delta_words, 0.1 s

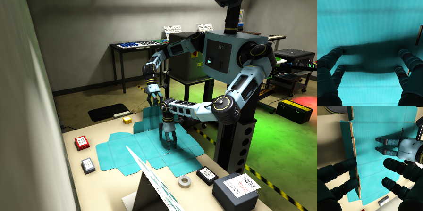R -17 538 1032, 17 89 -42, 35 -45 -82, 38, tips 19 -27 111, 19 27 112, -19 27 112, -19 -27 112. L 45 673 883, 0 100 0, 36 0 -93, 95, tips 19 56 131, 19 -56 131, -19 -56 131, -19 56 131. Base. Camera 689, 0 46 89, 100 1 0

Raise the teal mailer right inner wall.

R left 5 up 27 away 6 tipaway 6 tipleft 2 open 1t500500500i500500500m500500500r500499500 L right 4 down 2 near 6 ccw 1 tipright 1 close 11t500495501i500506502m500500501r500498501 B500500500
